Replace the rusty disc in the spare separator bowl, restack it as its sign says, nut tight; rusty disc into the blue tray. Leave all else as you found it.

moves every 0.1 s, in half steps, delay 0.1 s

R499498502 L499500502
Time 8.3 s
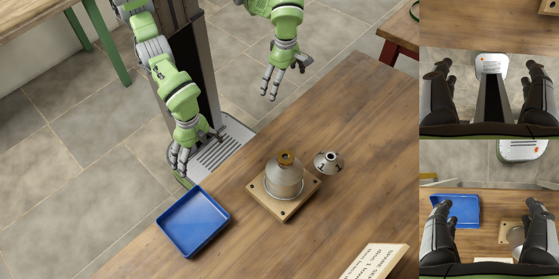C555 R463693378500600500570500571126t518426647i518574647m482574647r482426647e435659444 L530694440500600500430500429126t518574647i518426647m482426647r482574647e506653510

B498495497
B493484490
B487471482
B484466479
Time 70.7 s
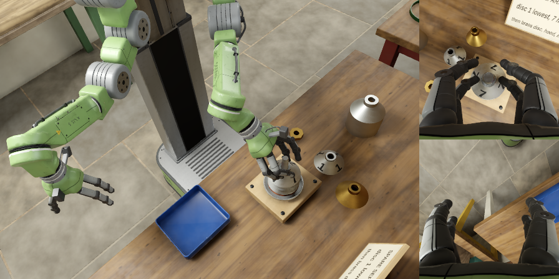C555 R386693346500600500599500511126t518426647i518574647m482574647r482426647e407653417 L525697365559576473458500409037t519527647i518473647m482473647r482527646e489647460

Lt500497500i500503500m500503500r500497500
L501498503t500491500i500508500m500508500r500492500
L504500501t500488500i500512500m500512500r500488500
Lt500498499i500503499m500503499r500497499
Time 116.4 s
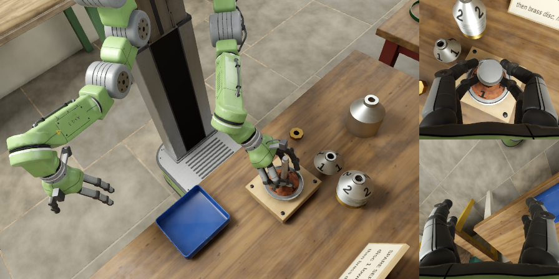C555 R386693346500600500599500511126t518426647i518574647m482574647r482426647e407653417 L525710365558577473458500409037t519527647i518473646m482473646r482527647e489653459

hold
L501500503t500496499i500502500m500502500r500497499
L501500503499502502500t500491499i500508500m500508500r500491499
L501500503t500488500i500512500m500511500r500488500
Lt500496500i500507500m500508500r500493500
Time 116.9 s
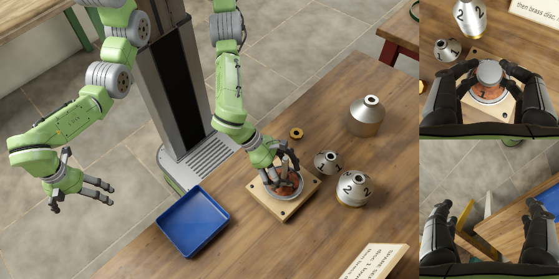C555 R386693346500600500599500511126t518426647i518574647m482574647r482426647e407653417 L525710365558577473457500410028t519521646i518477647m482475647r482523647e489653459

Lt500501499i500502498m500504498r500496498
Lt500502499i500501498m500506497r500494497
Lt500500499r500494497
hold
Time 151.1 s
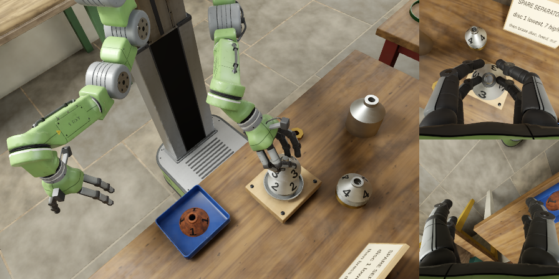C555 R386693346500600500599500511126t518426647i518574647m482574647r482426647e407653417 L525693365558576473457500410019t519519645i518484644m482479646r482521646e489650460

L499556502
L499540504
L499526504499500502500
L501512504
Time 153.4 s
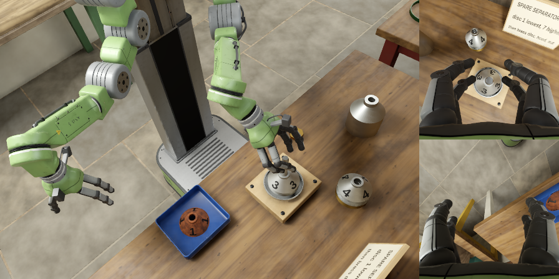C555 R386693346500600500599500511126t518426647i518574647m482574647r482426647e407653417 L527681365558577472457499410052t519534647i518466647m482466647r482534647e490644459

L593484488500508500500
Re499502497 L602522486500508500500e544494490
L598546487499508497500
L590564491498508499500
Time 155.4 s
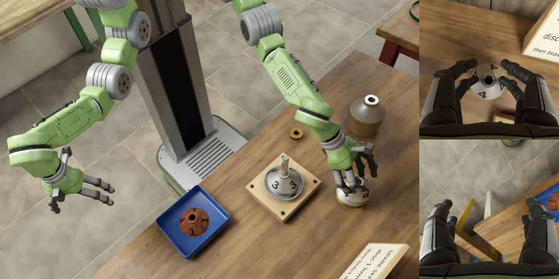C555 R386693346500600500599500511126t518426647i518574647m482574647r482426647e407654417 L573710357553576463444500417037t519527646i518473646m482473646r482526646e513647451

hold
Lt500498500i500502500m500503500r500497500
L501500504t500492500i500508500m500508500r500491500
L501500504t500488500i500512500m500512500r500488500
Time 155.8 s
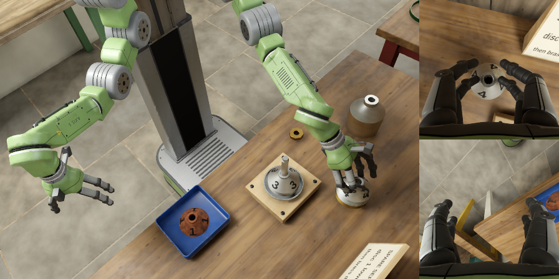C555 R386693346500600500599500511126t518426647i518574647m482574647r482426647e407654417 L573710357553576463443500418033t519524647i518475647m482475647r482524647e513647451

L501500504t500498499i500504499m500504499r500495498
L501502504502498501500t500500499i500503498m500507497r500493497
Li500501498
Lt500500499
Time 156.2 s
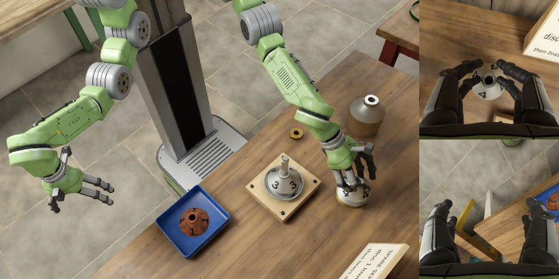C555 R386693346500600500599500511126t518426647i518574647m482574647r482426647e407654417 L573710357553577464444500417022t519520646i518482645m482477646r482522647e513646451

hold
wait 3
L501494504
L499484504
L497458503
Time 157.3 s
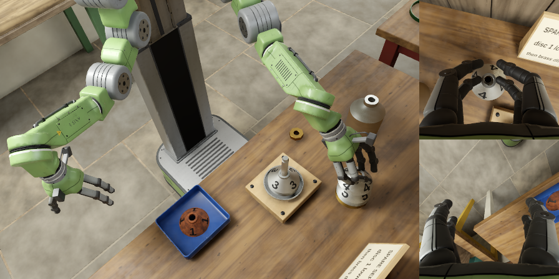C555 R386693346500600500599500511126t518426647i518574647m482574647r482426647e407654417 L570695358554577465445500416021t519520645i518483645m482478646r482521646e509644453

L426430513500492500500
L421434513500492500500
L421438515500492500500
L416444516500490500500
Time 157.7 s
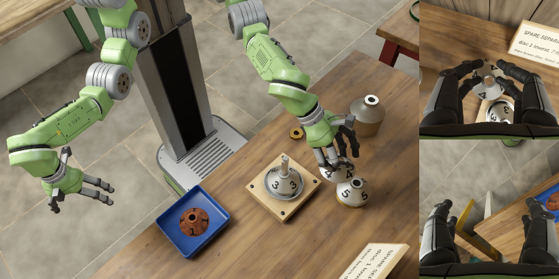C555 R386693346500600500599500511126t518426647i518574647m482574647r482426647e407654417 L554681360556576467450500414021t519520645i518483645m482478646r482521646e501643456

L412452516502490501500
L407468517502492501500r500495498
L407484517500492500500
L423494514500494500500
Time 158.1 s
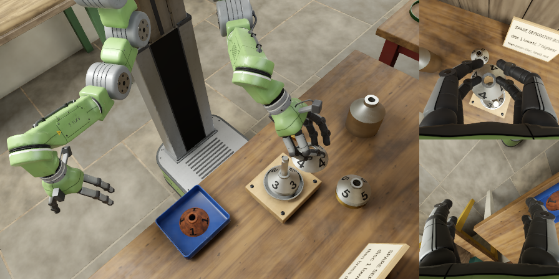C555 R386693346500600500599500511126t518426647i518574647m482574647r482426647e407654417 L535672363557577471455500411021t519520645i518483645m482478646r482521646e492642457

L445496511502496501500
L472498507
hold
hold
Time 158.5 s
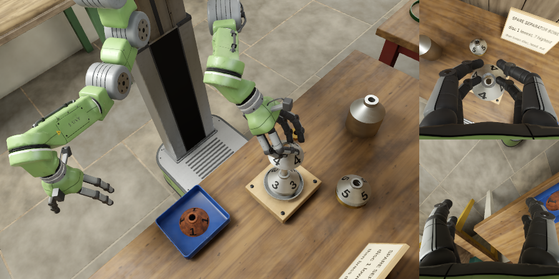C555 R386693346500600500599500511126t518426647i518574647m482574647r482426647e407654417 L525672365558577473457500410021t519520645i518483645m482478646r482521646e489641457

hold
hold
L499498504
hold
hold
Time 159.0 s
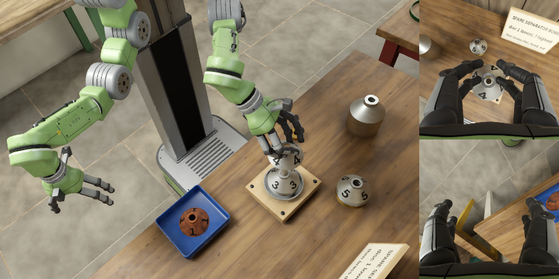C555 R386693346500600500599500511126t518426647i518574647m482574647r482426647e407654417 L525672365558577473457500410021t519520645i518483645m482478646r482521646e489641457

hold
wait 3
L499522502498498499500
L499546502
L499558504
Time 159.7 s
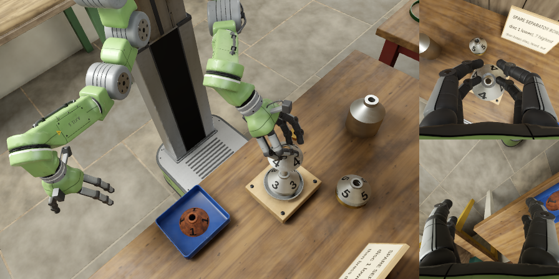C555 R386693346500600500599500511126t518426647i518574647m482574647r482426647e407654417 L525677365558577473458500409021t519520645i518483645m482478646r482521646e489643458

L499556504
L501560504
L501564504
L499570504
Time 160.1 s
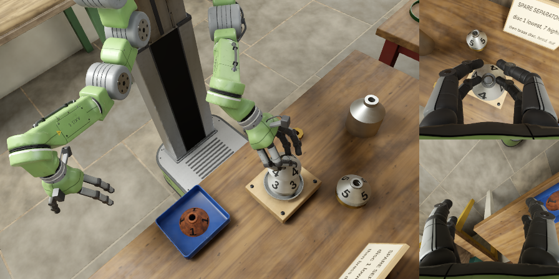C555 R386693346500600500599500511126t518426647i518574647m482574647r482426647e407654417 L525690365558577473458500409021t519520645i518483645m482478646r482521646e489649459

L499570502
L499556502
L501536504
L501516504
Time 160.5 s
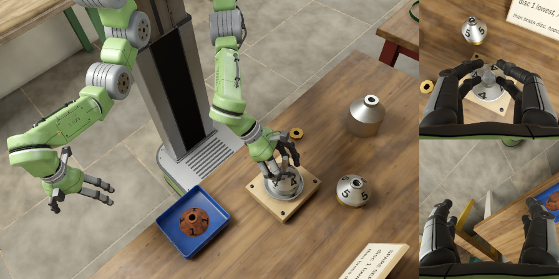C555 R386693346500600500599500511126t518426647i518574647m482574647r482426647e407654417 L525702365559576473458500409021t519520645i518483645m482478646r482521646e489653459

hold
hold
hold
hold
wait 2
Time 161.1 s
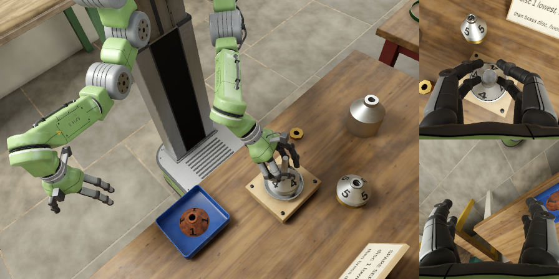C555 R386693346500600500599500511126t518426647i518574647m482574647r482426647e407654417 L525703365558577473458500409021t519520645i518483645m482478646r482521646e489653459

hold
L499498502
L499496502t500503501i500496501m500502500r500499500
Lt500509501i500490501m500494500r500506500
L501492503t500513502i500485502m500489501r500512501
L501472504t500511501i500487502m500488501r500512501
L501450504i500491501
L499422504i500496500m500496500r500504500
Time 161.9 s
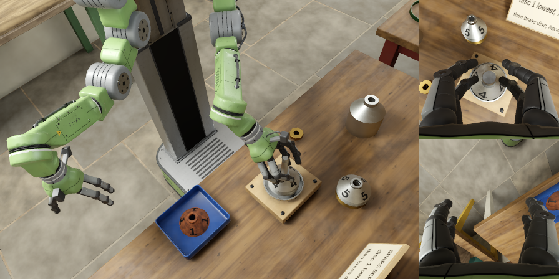C555 R386693346500600500599500511126t518426647i518574647m482574647r482426647e407654417 L525699365558577473458500409048t519533647i518469647m482468647r482531647e489652460

L503402503
L522400499500502500500
L546416495500504500500
Re499502497 L575454492500506500500e534470488
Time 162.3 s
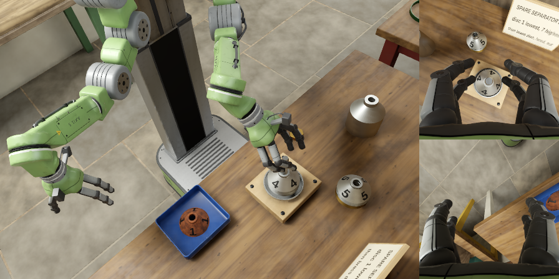C555 R386693346500600500599500511126t518426647i518574647m482574647r482426647e407654417 L528680364558576472457500410052t519534647i518466647m482466647r482534647e491645458

L595496488500508500500
L599532488500508500500
L592554490500508500500
L584568491498508499500
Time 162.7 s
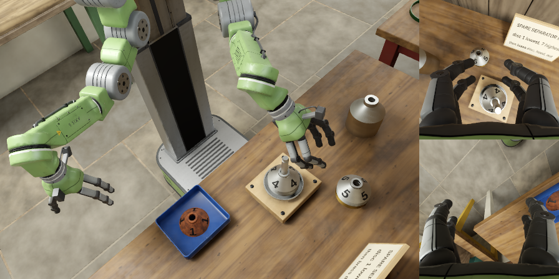C555 R386693346500600500599500511126t518426647i518574647m482574647r482426647e407654417 L547681361556577469452500412052t519534647i518466647m482466647r482534647e500644456

L579574491498508499500
L577578493498508499500
L575576492498508499500
L565566495498508499500
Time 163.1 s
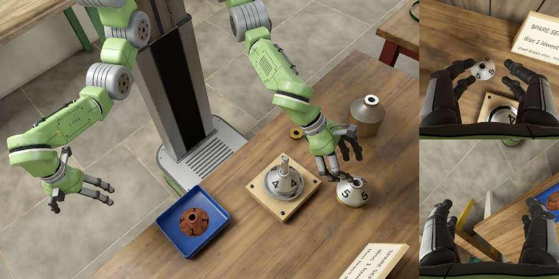C555 R386693346500600500599500511126t518426647i518574647m482574647r482426647e407654417 L565697359554577467447500415052t519534647i518466647m482466647r482534647e509646453

L550550496498506499500
L526528498
L508508503
hold
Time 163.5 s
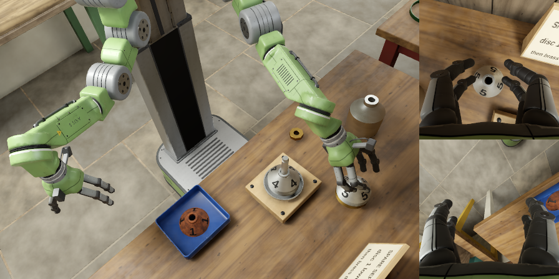C555 R386693346500600500599500511126t518426647i518574647m482574647r482426647e407654417 L574706357554577465445500417052t519534647i518466647m482466647r482534647e513645451

hold
L499512504499502502500t500497500i500503500m500503500r500497500
L499526504t500495500i500505500m500505500r500495500
L499528504t500495500i500505500m500505500r500495500
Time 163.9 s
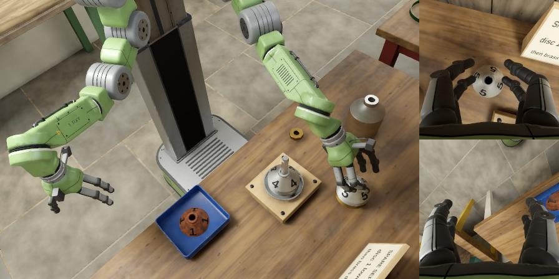C555 R386693346500600500599500511126t518426647i518574647m482574647r482426647e407654417 L573708358553577464444500417049t519533647i518467647m482467647r482533647e513646451

L499522502t500495500i500505500m500505500r500495500
L499512504t500496499i500505499m500505499r500495499
L499502504t500498500i500502500m500502500r500498500
Lm500501500r500499500
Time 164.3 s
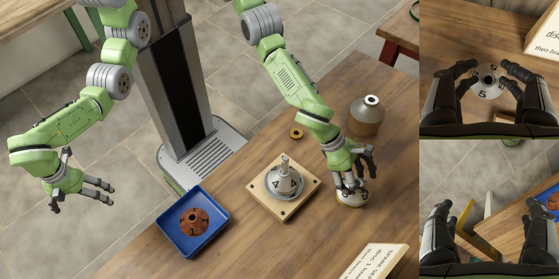C555 R386693346500600500599500511126t518426647i518574647m482574647r482426647e407654417 L573712357553577464444500417038t519527646i518473646m482473646r482527646e513646451

hold
Lt500497500i500502500m500503500r500498500
L501500504499500497500t500492500i500508500m500508500r500492500
L501502504t500488500i500512500m500512500r500488500
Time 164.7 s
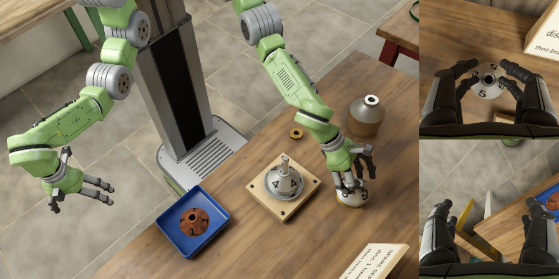C555 R386693346500600500599500511126t518426647i518574647m482574647r482426647e407654417 L573712357553577464444500417035t519525647i518474647m482474647r482526646e513646451

Lt500498499i500503499m500503499r500497499
Lt500499498i500504498m500507497r500493497
L501502503i500502498m500507497
hold
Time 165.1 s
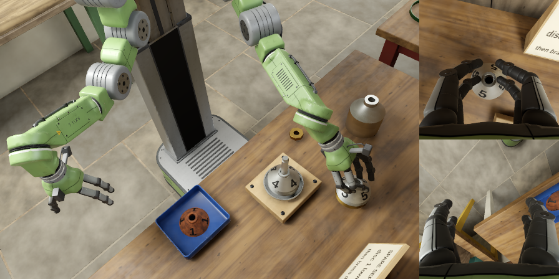C555 R386693346500600500599500511126t518426647i518574647m482574647r482426647e407654417 L573712358554576463444500417022t519519645i518481645m482477647r482523646e513646451

Lt500499500
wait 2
L499500504
L499494504
L499482504
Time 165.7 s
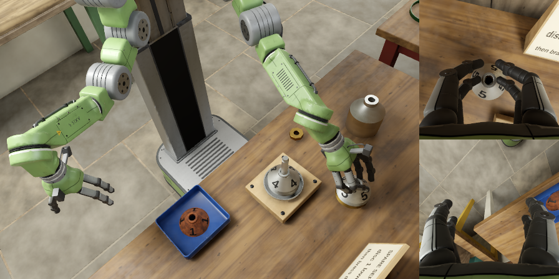C555 R386693346500600500599500511126t518426647i518574647m482574647r482426647e407654417 L573712357554576464444500417019t519518645i518483645m482478646r482522646e513646451

L498456506r500495499
L492428504
L474416508500496500500
L454414510500492500500
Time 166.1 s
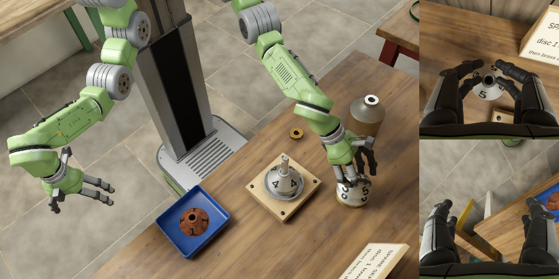C555 R386693346500600500599500511126t518426647i518574647m482574647r482426647e407654417 L571699358554576464445500417019t519518645i518483645m482479646r482521646e511646453

L437420512500492500500
L426426513500492500500
L423430514502492501500
L423430514502492501500
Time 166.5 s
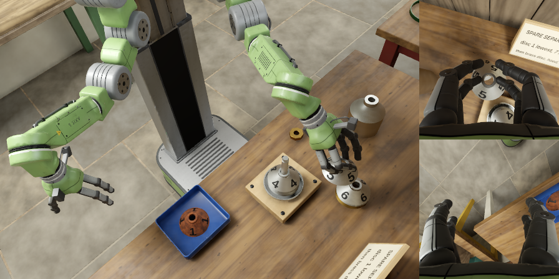C555 R386693346500600500599500511126t518426647i518574647m482574647r482426647e407654417 L556683360556576467449500414019t519518645i518483645m482479646r482521646e503644456

L419438514500492500500
L412448516500492500500
L407466517502492501500
L408480515502492501500
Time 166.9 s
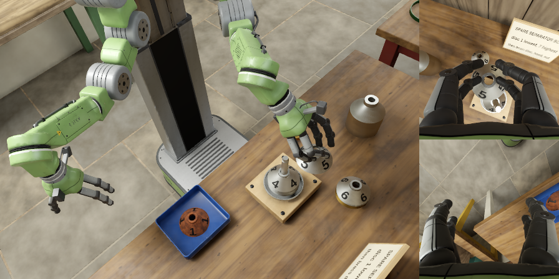C555 R386693346500600500599500511126t518426647i518574647m482574647r482426647e407654417 L538673363557576470454500411019t519518645i518483645m482479646r482521646e494642457

L421492513500492500500
L444498510
L470500507
hold
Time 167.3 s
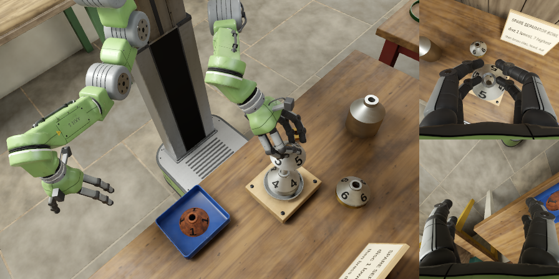C555 R386693346500600500599500511126t518426647i518574647m482574647r482426647e407654417 L525672365558576472457500410019t519518645i518483645m482479646r482521646e489642458

hold
hold
hold
hold
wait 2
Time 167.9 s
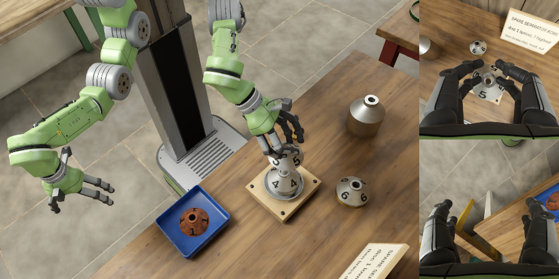C555 R386693346500600500599500511126t518426647i518574647m482574647r482426647e407654417 L525672365558576472457500410019t519518645i518483645m482479646r482521646e489642458

hold
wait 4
L501520504502498501500
L501544504
L501556504
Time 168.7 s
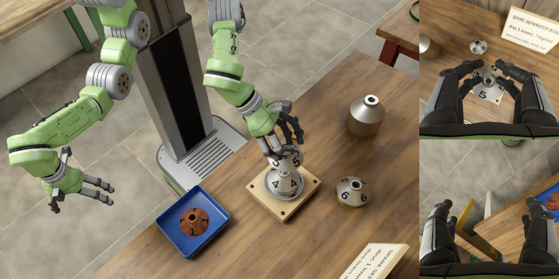C555 R386693346500600500599500511126t518426647i518574647m482574647r482426647e407654417 L525677365558577473458501409019t519518645i518483645m482479646r482521646e489643458

L499554504
L499554504
L499556504
L499562504
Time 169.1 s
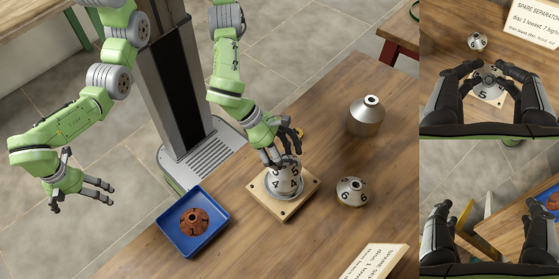C555 R386693346500600500599500511126t518426647i518574647m482574647r482426647e407654417 L525689365558577473458501409019t519518645i518483645m482479646r482521646e489648459

L501564503
L501550503
L501532504
L499514504
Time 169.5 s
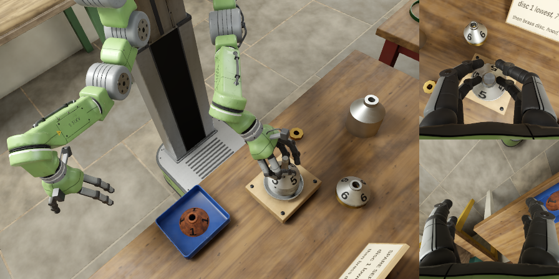C555 R386693346500600500599500511126t518426647i518574647m482574647r482426647e407654417 L525700365558577473458501409019t519518645i518483645m482479646r482521646e489652459

hold
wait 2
L501500503
hold
hold
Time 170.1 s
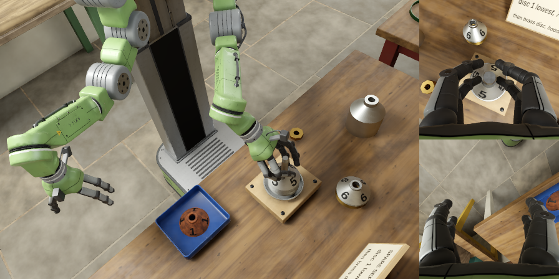C555 R386693346500600500599500511126t518426647i518574647m482574647r482426647e407654417 L525700365558577473458500409019t519518645i518483645m482479646r482521646e489652459

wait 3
L501498503
L501496503t500502500i500498500m500503499r500498499
Lt500509501i500491501m500496500r500505500
L501492503t500514502i500485502m500489501r500511501
L499474504t500513502i500485502m500488501r500512501
L499450504t500508501
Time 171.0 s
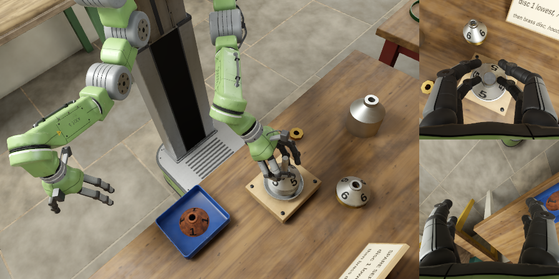C555 R386693346500600500599500511126t518426647i518574647m482574647r482426647e407654417 L525699365558577473458500409039t519528647i518473646m482473647r482528646e489651459

L499422502
L506404502
L528406497500502500500
L557430494500506500500
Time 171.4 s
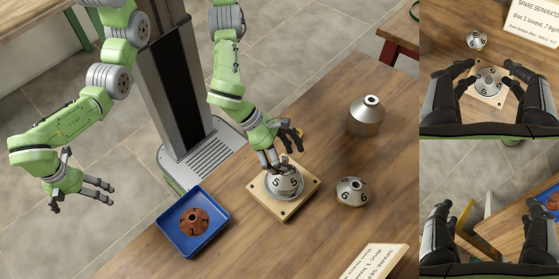C555 R386693346500600500599500511126t518426647i518574647m482574647r482426647e407654417 L526683365558576472457500410051t519533647i518466647m482467647r482534647e490645458

L584470491500508500500
L599506490500508500500
L597540489500506500500
L586562489498506499500
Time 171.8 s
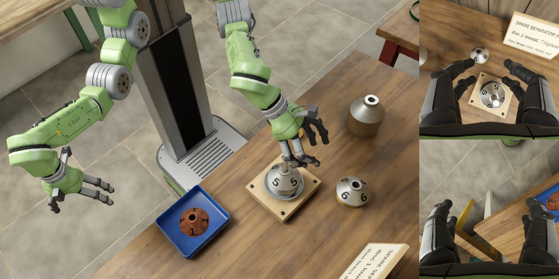C555 R386693346500600500599500511126t518426647i518574647m482574647r482426647e407654417 L544679362556577470452500412051t519534647i518466647m482466647r482534647e499644456

L577574493498508499500
L574578494498508499500
L575578492498508499500
L572578493498508499500
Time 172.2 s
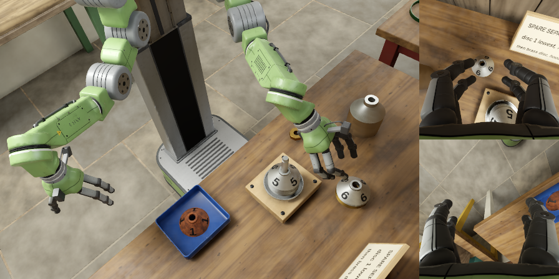C555 R386693346500600500599500511126t518426647i518574647m482574647r482426647e407654417 L561694359555577467448501414051t519534647i518466647m482466647r482534647e507647454

L561568494498508499500
L547552497498506499500
L525528500
hold
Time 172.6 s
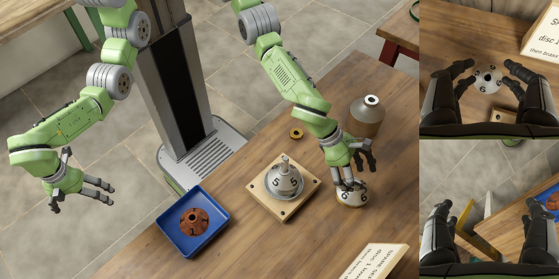C555 R386693346500600500599500511126t518426647i518574647m482574647r482426647e407654417 L573708358554577465445501417051t519534647i518466647m482466647r482534647e513646451

hold
L497500503
hold
hold
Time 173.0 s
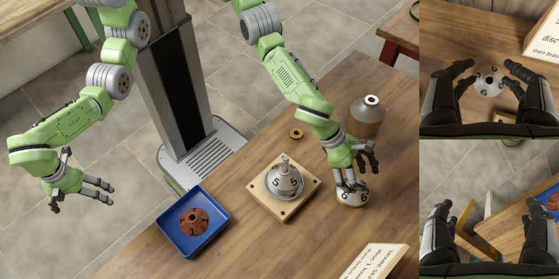C555 R386693346500600500599500511126t518426647i518574647m482574647r482426647e407654417 L573708358554576464444500417051t519534647i518466647m482466647r482534647e512646451

hold
hold
L499512502499502502500t500494500i500505500m500506500r500495500
L499524502
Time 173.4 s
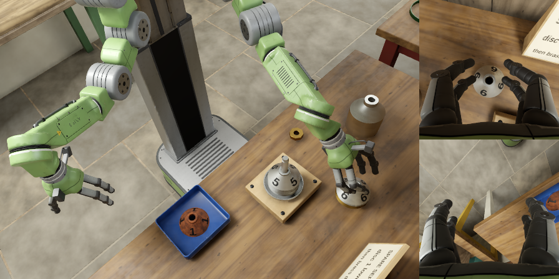C555 R386693346500600500599500511126t518426647i518574647m482574647r482426647e407654417 L573708357553577464444500417051t519533647i518466647m482467647r482534647e513646451

L499528502t500494500i500505500r500495500
L499522502t500497499i500503499m500503499
L499512504t500494498i500508498m500508498r500492498
Lt500500499i500502500m500501500r500498500
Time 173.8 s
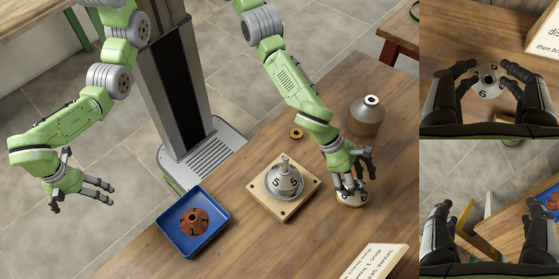C555 R386693346500600500599500511126t518426647i518574647m482574647r482426647e407654417 L573714357553577464444500417039t519527647i518472646m482473647r482529647e513646450

Lt500501500
hold
Lt500499501i500502500m500503500r500498500
L501500503t500492501i500508500m500509500r500492500
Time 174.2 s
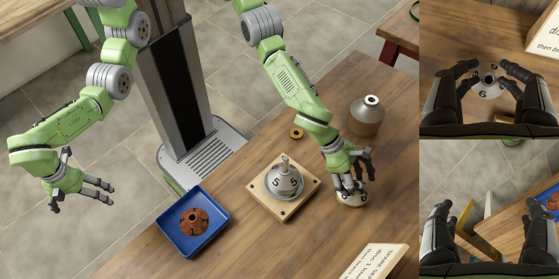C555 R386693346500600500599500511126t518426647i518574647m482574647r482426647e407654417 L573714357553577464444500417036t519526646i518474647m482474647r482526647e513647450

Lt500489500i500512500m500512500r500488500
Lt500499499i500503499m500503499r500497499
Lt500500498i500503498m500506497r500494497
Li500501498m500506497r500494497
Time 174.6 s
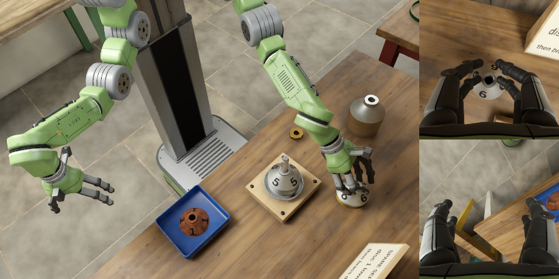C555 R386693346500600500599500511126t518426647i518574647m482574647r482426647e407654417 L573714357553577464443500418023t519521646i518482646m482478647r482523647e513646450

L501502504
Lm500506498
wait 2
L501500504
L501494504
L499480504
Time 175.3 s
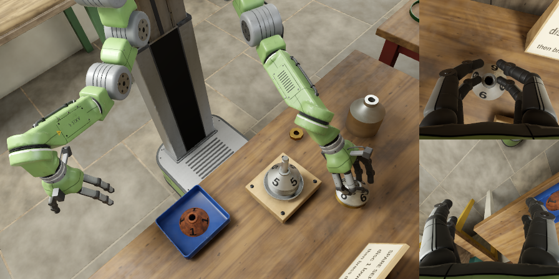C555 R386693346500600500599500511126t518426647i518574647m482574647r482426647e407654417 L573714357553577464444500417021t519520645i518483645m482479646r482522646e513646450

L496454505498498499500
L490428505
L472414507501496498500
L454410510501494498500
